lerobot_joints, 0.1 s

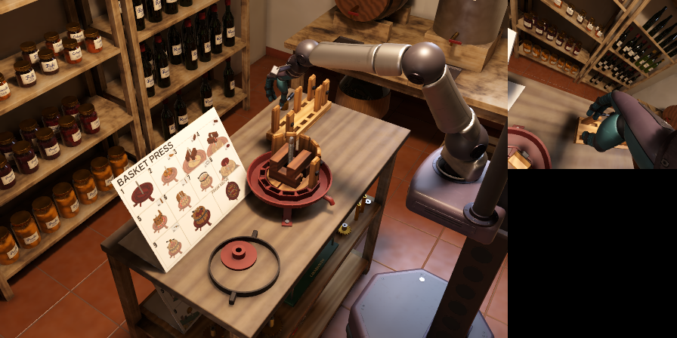R joints -55 37 -57 85 22 39 16, 631 127 233, -1 1 -100, 96 -27 -1, 30, tips 15 24 125, 24 69 126, 6 70 125, -10 40 65, -21 39 59. Torso joints 697. Base. Camera -141 1279 1119, 46 -61 -65, -80 -60 0
{"j1.pos": -54.7, "j2.pos": 36.7, "j3.pos": -57.1, "j4.pos": 85.3, "j5.pos": 22.2, "j6.pos": 39.2, "j7.pos": 15.6, "grip.pos": 31, "thumb_x.pos": 15.0, "thumb_y.pos": 24.4, "thumb_z.pos": 124.7, "index_x.pos": 23.7, "index_y.pos": 68.7, "index_z.pos": 125.8, "middle_x.pos": 5.9, "middle_y.pos": 69.5, "middle_z.pos": 125.4, "ring_x.pos": -9.8, "ring_y.pos": 39.8, "ring_z.pos": 65.4, "little_x.pos": -21.2, "little_y.pos": 39.0, "little_z.pos": 59.3, "t1.pos": 696.6, "forward.pos": 0.0, "left.pos": 0.0, "turn_left.pos": 0.0}

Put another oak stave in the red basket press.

{"j1.pos": -35.0, "j2.pos": 36.3, "j3.pos": -42.5, "j4.pos": 81.9, "j5.pos": 29.7, "j6.pos": 34.5, "j7.pos": -6.9, "grip.pos": 31, "thumb_x.pos": 15.2, "thumb_y.pos": 24.2, "thumb_z.pos": 124.7, "index_x.pos": 23.7, "index_y.pos": 68.7, "index_z.pos": 125.8, "middle_x.pos": 5.9, "middle_y.pos": 69.6, "middle_z.pos": 125.3, "ring_x.pos": -9.8, "ring_y.pos": 39.9, "ring_z.pos": 65.6, "little_x.pos": -21.0, "little_y.pos": 39.1, "little_z.pos": 58.9, "t1.pos": 696.3, "forward.pos": -0.2, "left.pos": 0.1, "turn_left.pos": 0.0}
